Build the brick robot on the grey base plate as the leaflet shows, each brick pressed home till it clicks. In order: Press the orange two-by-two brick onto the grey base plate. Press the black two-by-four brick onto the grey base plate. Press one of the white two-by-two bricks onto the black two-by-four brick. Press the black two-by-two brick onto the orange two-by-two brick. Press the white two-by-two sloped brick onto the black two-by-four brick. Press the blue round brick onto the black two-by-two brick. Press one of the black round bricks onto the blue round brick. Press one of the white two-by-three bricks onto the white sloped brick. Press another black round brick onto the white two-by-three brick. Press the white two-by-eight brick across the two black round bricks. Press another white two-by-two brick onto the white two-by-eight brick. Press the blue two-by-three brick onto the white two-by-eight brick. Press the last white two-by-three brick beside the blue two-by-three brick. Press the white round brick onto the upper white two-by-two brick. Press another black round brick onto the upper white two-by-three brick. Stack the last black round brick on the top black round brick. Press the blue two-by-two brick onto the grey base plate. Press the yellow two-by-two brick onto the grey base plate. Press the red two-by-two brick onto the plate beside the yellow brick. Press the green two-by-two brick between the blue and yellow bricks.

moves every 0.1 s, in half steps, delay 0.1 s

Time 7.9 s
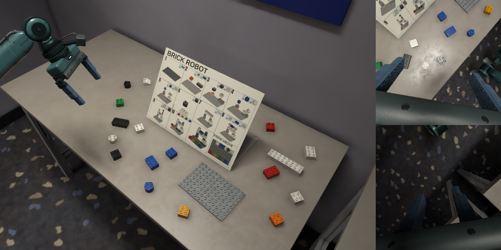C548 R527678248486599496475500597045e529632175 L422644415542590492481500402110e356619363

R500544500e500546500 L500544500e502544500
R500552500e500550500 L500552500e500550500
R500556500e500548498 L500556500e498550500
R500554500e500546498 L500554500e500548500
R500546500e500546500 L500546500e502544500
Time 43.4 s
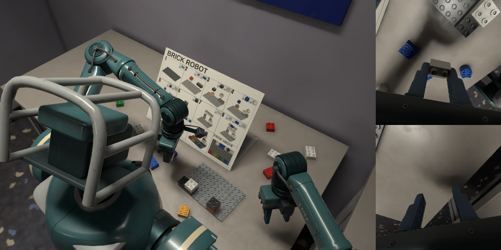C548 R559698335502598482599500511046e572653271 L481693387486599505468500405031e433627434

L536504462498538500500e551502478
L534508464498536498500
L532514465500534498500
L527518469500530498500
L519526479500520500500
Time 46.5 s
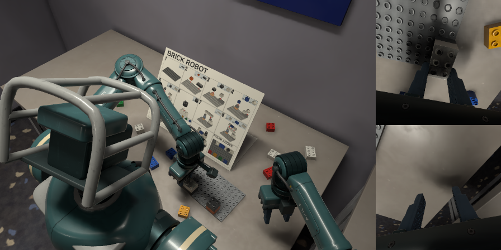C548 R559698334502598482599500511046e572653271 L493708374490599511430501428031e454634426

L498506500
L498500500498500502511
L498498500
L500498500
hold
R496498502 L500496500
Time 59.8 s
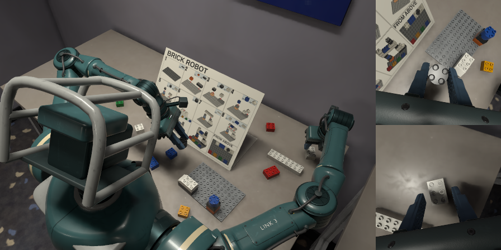C548 R608705405505596529599500484044e568653323 L495682390549586484469500405030e402637440

L557508405500518498500e613480485
L554510406498518498500e609486477
L554512406498518500500e607490471
L552516408500518500500e606494463
L548524418500516498500e592504462
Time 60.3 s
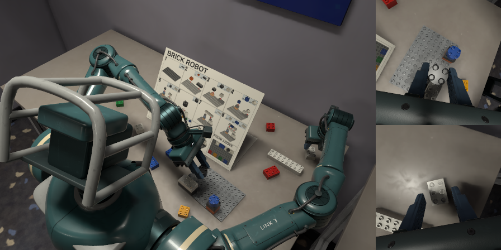C548 R608705405505596529599500484044e568653323 L511685361545586475451500413030e439631433

L539530432498512498500e574512465
L526534459498508500500e547516478
L511534484
L502520498
hold
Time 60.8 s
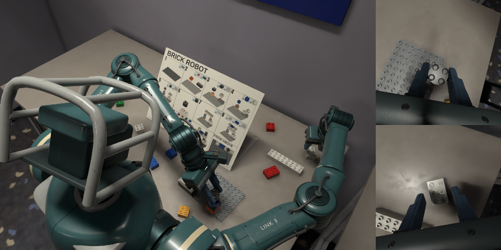C548 R608705405505596529599500484044e568653323 L517693351543586472446500416030e451634427

L500500502
hold
R500502500 L500502500
R498508506 L500510500502500498500
R498518510500498500500 L500518500504502498500
R498528508 L500516500
R500532502 L502510500
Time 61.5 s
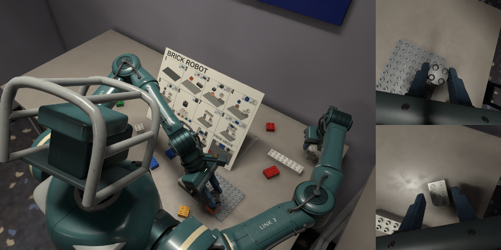C548 R608708406505596529599500485044e568655325 L517696351544586473445502417030e452636427

R500528500 L500508500
R500522500500500500477 L500510500
R500510500 L500516500
R500506500 L500522500
L498518500
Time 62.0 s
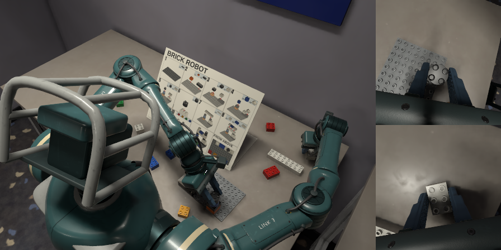C548 R608713406505596529599500485031e568657325 L518698351544585473445502417030e452637428

L498518500502500502500
hold
hold
L498510500
L498504500502500504511
L498502500
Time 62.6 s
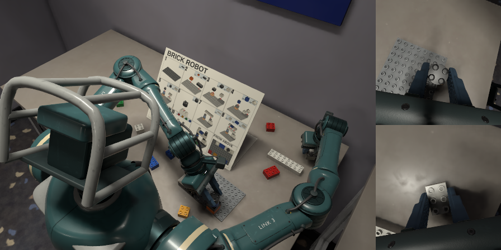C548 R608713406505596529599500485031e568657325 L518698351545585473445502417030e452637428

hold
hold
R500500500 L502496500
R498482498 L502474500
R492462496500498500500 L498452506
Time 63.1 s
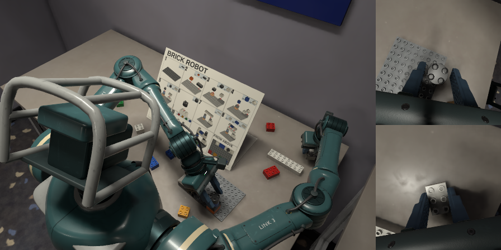C548 R607713406504596529599500485031e568656324 L517697351543586473445502417041e452636427

R463450482500490500500 L477444527502498502500
R429454467500482502500 L456452550502498504503e435472527
R412464458500478502500 L441472567504498506500
R404474453500474502500 L430492579506496508500
R398484451500472502500e513484433 L426504585506496508500
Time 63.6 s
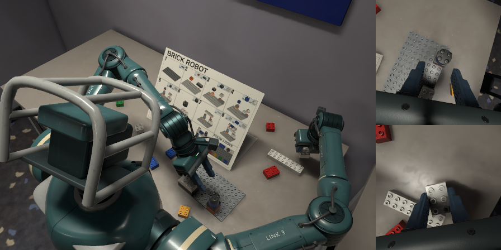C548 R592702399501595530600500499031e573650307 L507686363541588476446502416044e434631435

R398486453500474502500e507482440 L426508585504496508500
R398488455498474502500e504492454 L424512585506496508500
R398488457498474502500e502494460 L424514585506494510500
R398488459500474502500 L426514585506494510500
R394490461500474502500 L426514587506496510500e390526497
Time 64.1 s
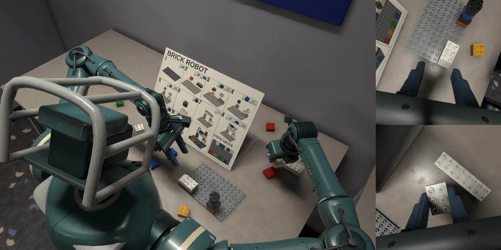C548 R567698387494596529598500521031e575647296 L489687383536591481450502413044e410636440

R391488467500472502500 L426514587506496510500e396524487
R391488471498472502500 L428514587506496510500e401528481
R391488473498474500500 L430514589506496510500e409534478
R389488475500474500500 L432512593506496510500e419528472
R391488479500474502500 L435514595506494508500
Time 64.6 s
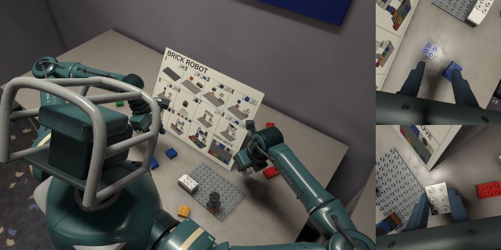C548 R538695378487596526590500544031e574645293 L469690407529595486453501412044e381644436

R391490481500474502500 L439514597506494508500
R391492483500474502500 L443514599506496510500
R393498483500474500500 L447512602506496510500
R403508485500476500500 L451512604506496510500
R417518486500480502500 L453514606506494510500
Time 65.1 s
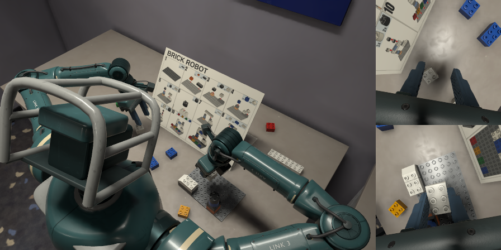C548 R508693372481596523576500565031e572641306 L453693433522597491457501410044e367651430

R448526492500488502500e490502540 L457514604506494510500
R478530497e495504520 L459512606506496510500
R496520498 L463512606506496510500
R500508500 L463514606506494510500e521494513
L461512608506494510500e527486515
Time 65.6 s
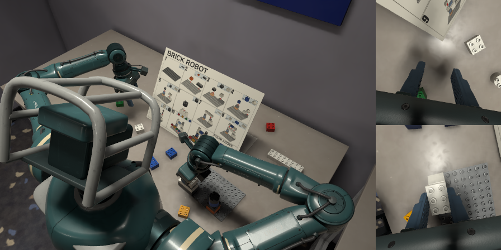C548 R496699370479595521569500572031e570641315 L441696461513599495460500408044e368652430

R500500500 L461512606506496510500e535488520
L461514606506496510500
L463516604506496510500
L465520598506496510500
L468522591506496508500
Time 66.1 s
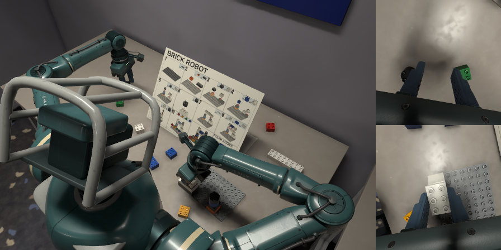C548 R496699370479596521569500572031e570641316 L430700493504600498465500406044e381649437

L475524567504496506500
L484526543
L493518522
hold
hold
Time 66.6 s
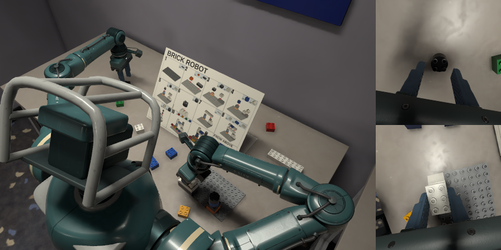C548 R496699370479596521569500572031e570641316 L425705505501600499467500406044e389651440

hold
hold
R500502500504498502500 L500520498
R498504502508498502500 L500540496
R498504502 L500540498
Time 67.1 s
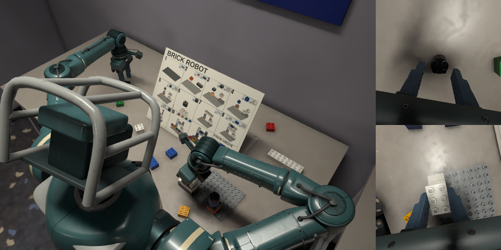C548 R496699370478595522569499573031e570641315 L425708505501600500466500406044e388652440

R500506500502500500500 L500528498500500502476
R502508500 L500514500
R500508500 L500506500
hold
hold
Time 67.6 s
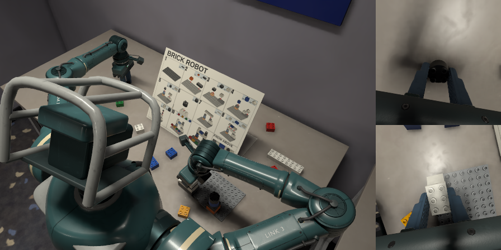C548 R496701370478594524569498572031e570643314 L425713505500600500466500406030e388654440

hold
R498504498
R500504498
R502504500
R500506500
R500508500
R500518500
R500528500
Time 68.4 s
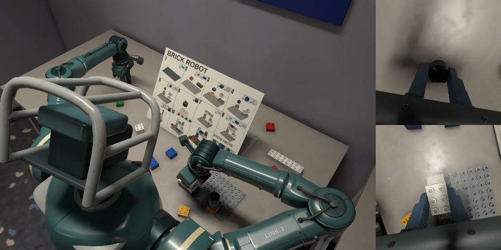C548 R496701370477594524569498573031e571643314 L425713505500600500466500406030e388654440

R500528498
hold
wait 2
R502514498
R502502498
R500500498
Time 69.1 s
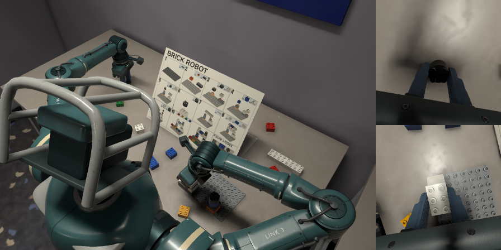C548 R496701370477594525569498573031e571644314 L425713505500600500466500406030e388654440

hold
hold
R500500498
R502500500
hold
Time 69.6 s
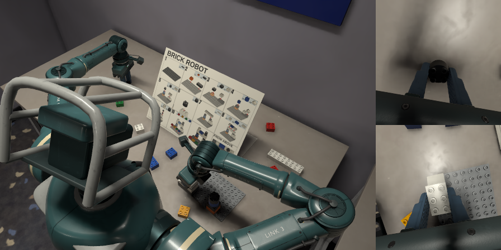C548 R496701370477594524569498573031e571643314 L425713505500600500466500406030e388654440

R502502502
R500504500
R500516500
R500528500
R500528500
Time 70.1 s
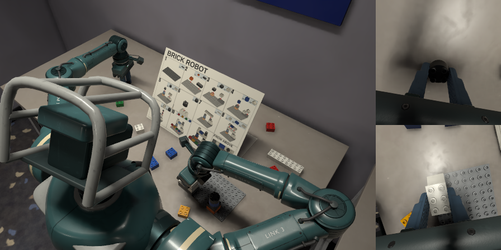C548 R496702370477594524569498572031e571644314 L425713505500600500466500406030e388654440

hold
hold
hold
R500512500
R500502500498500498511
R500500500
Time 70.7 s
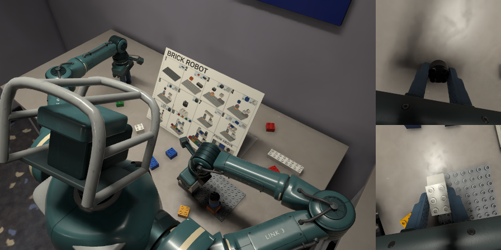C548 R496702370477594525569498572031e571644314 L425713505500600500466500406030e388654440

hold
hold
R500496500 L500498500
R500478500 L502480498
R502456500 L505460488
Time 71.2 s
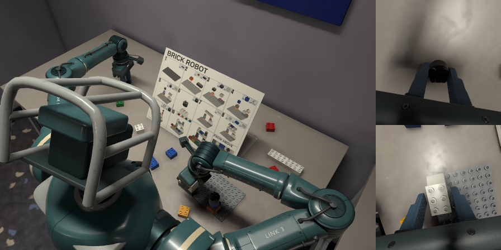C548 R496702370478594524569498572042e571643314 L425713505500600500466500406030e388654440

R516436499e499466474 L518452459500506498500e466476490
R536432496498500498503e504466458 L529456427500510498500
R566450493494498496500 L538464408500512500500
R591480490492498494500 L541476400498512500500
R601502491492498494500 L543484398498512500500
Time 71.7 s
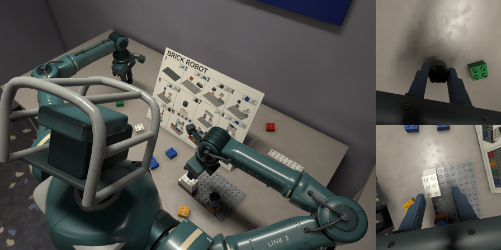C548 R504687369479595522568498573045e572638306 L431702491500600501461501408030e379650436

R603514491490498494500 L541486396498514500500
R600518497490500492500 L541488398498514500500
R602520503492500492500 L543488396496512500500
R602522511492498492500 L545488396496512500500e502488500
R599522517492498492500 L547490396498514500500
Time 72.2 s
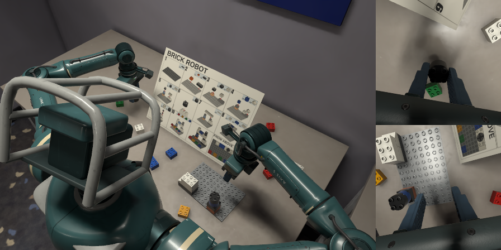C548 R535690368485598514567499574045e574645292 L443698460500600501449501414030e373649433

R597522529492500492500e499500518 L549490398498514500500
R592520538492500490500 L549490398498514500500
R590520548492498490500 L551490398498512500500
R584520552492498492500 L553488400498512500500
R581522558492500492500 L557488403498514500500e567472519
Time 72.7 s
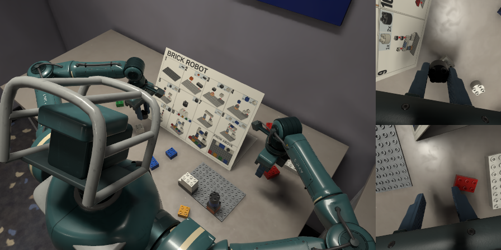C548 R561696378492600506566500575045e574646301 L456695433500600501439501421030e383645437

R579522560494500490500 L559490405498514500500e577468518
R571524557494498492500 L561490405496512500500e587470514
R562526551494498492500 L560488407496512500500e594470508
R544528538 L562488407498514498500e602470501
R527528523500500496500 L564488407498514498500e608472493
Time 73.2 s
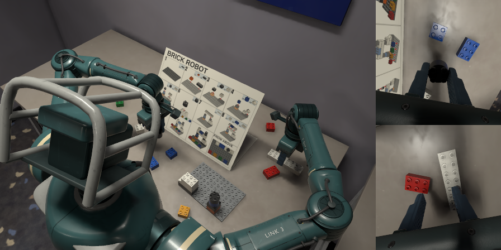C548 R579702391498600500565501576045e571647316 L471692410499600501430500428030e402638440

R512516511 L564490407498512500500e611474485
R502506506500500498500 L564490407498512500500e611476475
L562492409500514498500e608482467
L562498409500514498500e604486459
L558508419498512500500e594494456
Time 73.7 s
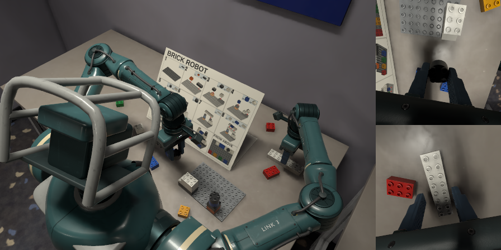C548 R582706395500600500565500576045e569649320 L488689384500600501422500438030e433631435

L549516430498510500500e578500460
R500500500 L530526457
L513532481
L504522496
hold
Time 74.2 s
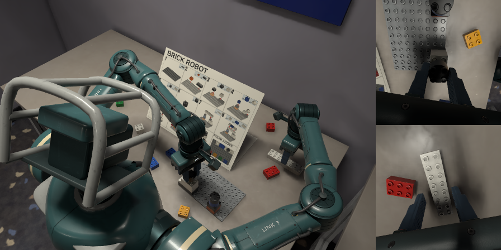C548 R582706395500600500565500576045e569649320 L499695369500600500418500443030e451631426

hold
hold
R500522502 L498502500502500500500
R500542504500498500500 L496504498
R500542504 L498506498
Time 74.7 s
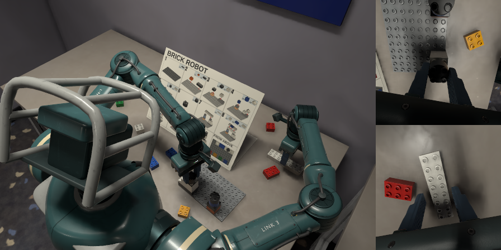C548 R582710395500600500565500576045e569651321 L499696369500600501418501443030e451632426

R500528502500500500476 L500506500
R500514500 L500506500
R500506500 L500508500
L500514500
L500520500
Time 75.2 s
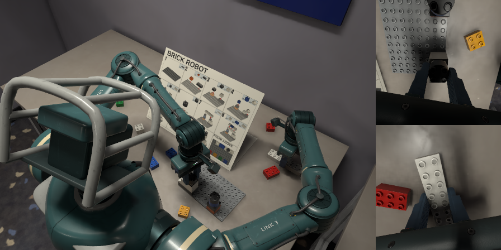C548 R582714395500600500565500576031e569653321 L499697369500600501418501443030e452632426

L498520500
L498516500
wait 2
L498508500
L498500500500502500511
hold
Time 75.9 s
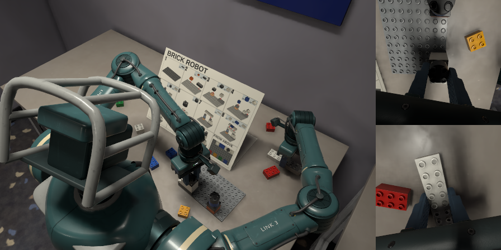C548 R582714395500600500565500576031e569653321 L498698369500600502417501444034e452633426

L500500500
hold
R500500500 L500494500
R498482498 L500474500
R494460494 L498454506
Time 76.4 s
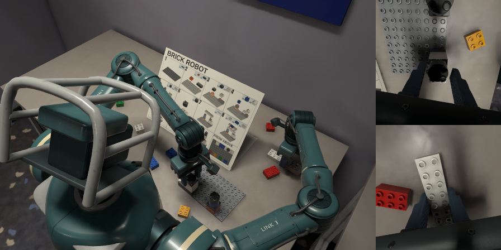C548 R582713395500600500565500576031e569652321 L498696369500600501417501444041e451632426

R475444473 L479456531500502500500
R454444452 L455472560500504500503e430494537
R441452435500502500500 L442494577500506500500e410504546
R433462429 L436510583500508500500e400518545
R427470425500502502500 L434518587500510500500e392530541
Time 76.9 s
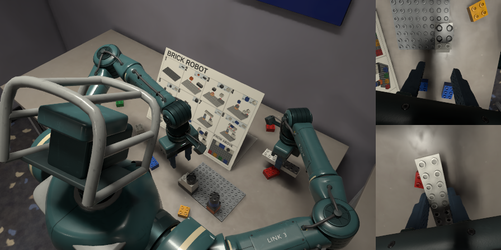C548 R572700384501600500566499575031e572647310 L488690382501600501415501447044e438630433

R423472428e505484438 L434522587500510500500e388532533
R417472434498502502500e502482450 L434524587500508502500
R411472442498502502500e500484466 L434524587502508502500
R406474454498502502500e499484480 L436526587502508500500
R402472463e496480500 L436526587502508500500
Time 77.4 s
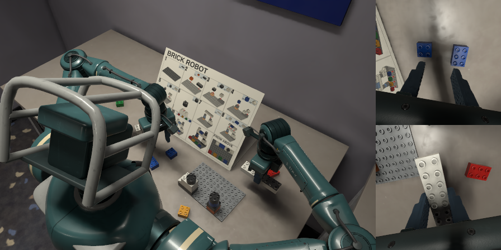C548 R550693366500600500567499574031e574642294 L470696406500600501411501454044e407639441

R397472475500502502500e493474520 L434526587500508500500
R395474485 L436526587500510500500
R394476491 L440524581502508502500
R396482495498502500500 L446522574502506502500
R402494497 L455518560502506500500
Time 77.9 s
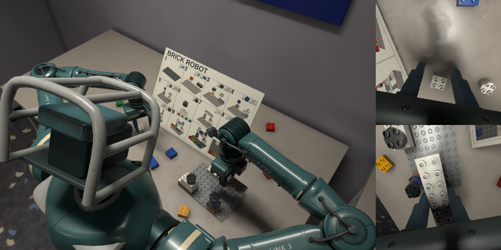C548 R519686360501600500568500573031e570633305 L452703431500600500408500462044e377650435

R416508498500502502500 L468512541
R450522498e486490535 L485506521
R478530499
R494520500
hold
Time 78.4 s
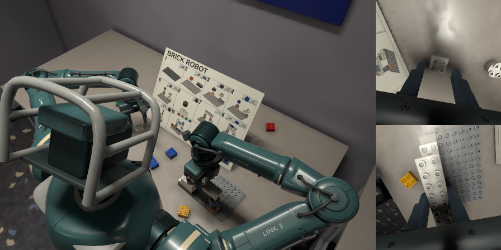C548 R507690359500600500569500573031e567631314 L447705436500600500407500463044e372652433

hold
R502506500 L500524500500502500500
R502510500498500500500 L498546502
R502510500 L498542502
R500508500 L498528500500500500477
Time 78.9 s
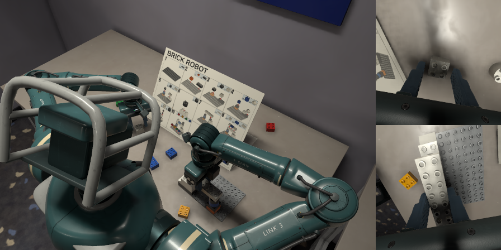C548 R507692359500600499569501573031e568632314 L447711437500600500407500464044e372653433

R500506500 L500516498
R498504502
R500502500
R500502498
R502502498
R502502500
R502504500
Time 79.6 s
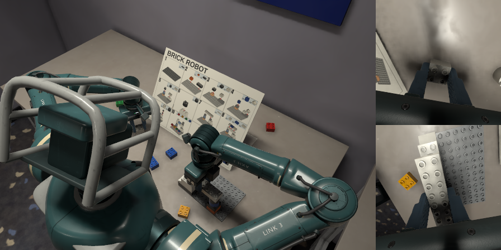C548 R507693359500600499569501573031e568633315 L447714436500600500407500464030e372654433

R500506500
R500512500
R500520500
R500528500
R500530500
R500528500
hold
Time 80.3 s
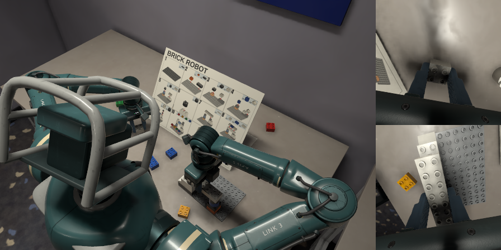C548 R507694359500600500569500573031e568633315 L447714436500600500407500464030e372654433

hold
R500514500
R500502500498500502511
R500500500
R500500500500500500500
hold
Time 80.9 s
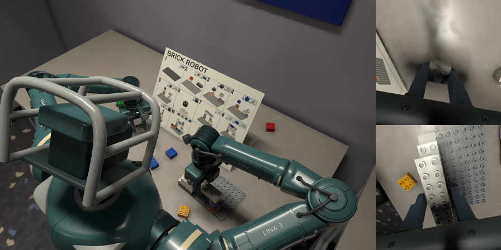C548 R507694359499600499569501573042e568634315 L447714436500600500407500464030e372654433

R500496500 L500498500
R500478500 L502482500
R504458500 L506460494
R528448493 L523446471500496500500e522474509
R557452487500500500504e513492437 L545444446500492500500e545468520
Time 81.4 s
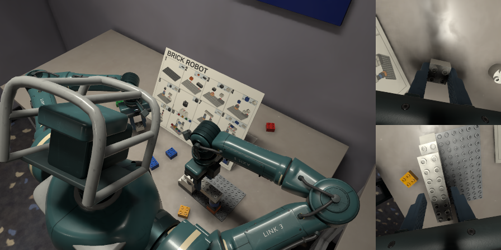C548 R510686359500600499569500573042e568631311 L449706434500600500407500463030e374651434

R579468480 L557450431500490500500
R593484476 L562458423498488500500
R601498475 L564464421498488500500
R601502475 L566468419498488500500e595462516
R599502475 L566470419498488500500e600458509
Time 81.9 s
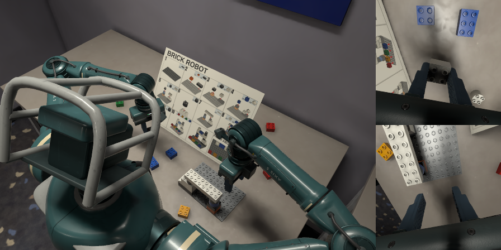C548 R534681353499600500569501573046e573637289 L466695413500600501412500453030e396642440

R599504475 L566470419498488500500e604460501
R593504478 L564470421498488500500e602462493
R583504480 L566470421498488500500e603464485
R563504485 L566472419498488500500e601464475
R545504488 L564472419500490500500
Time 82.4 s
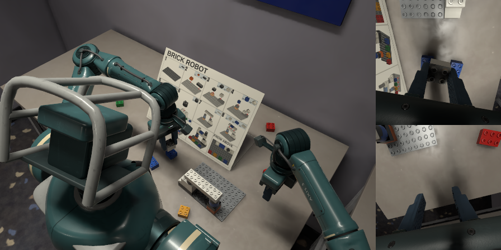C548 R558682347499600500569501573046e572643275 L484687391500600500418500443030e425631437

R524502495 L564470421500490500500
L566470421498488498500
L566472419498488498500e585470444
L564474419500488500500e581470438
L566480419500488500500e577478434
